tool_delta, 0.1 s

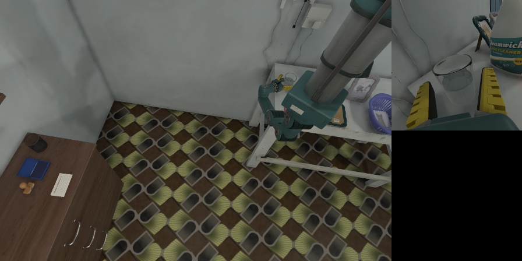R 685 1221 1109, 84 17 51, 52 0 -85, 92. Base. Camera 1294, 3 87 50, 100 -3 0

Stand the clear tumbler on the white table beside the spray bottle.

R503500461500500500500 B500500500
